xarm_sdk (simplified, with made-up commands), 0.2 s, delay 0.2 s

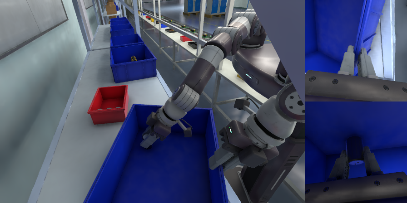R 547 263 40, 60 -1 -80, 1 100 0, 34. L 345 414 120, 46 -6 -89, -88 12 -46, 14. Camera 465 659 482, 9 -82 -57, -100 -6 -7
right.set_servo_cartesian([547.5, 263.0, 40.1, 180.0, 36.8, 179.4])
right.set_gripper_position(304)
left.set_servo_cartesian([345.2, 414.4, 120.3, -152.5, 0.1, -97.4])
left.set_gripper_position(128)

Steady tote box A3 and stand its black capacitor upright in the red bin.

right.set_servo_cartesian([548.5, 264.3, 85.5, 180.0, 36.8, 179.4])
right.set_gripper_position(265)
left.set_servo_cartesian([346.2, 414.6, 119.8, -151.5, 0.1, -97.4])
left.set_gripper_position(91)
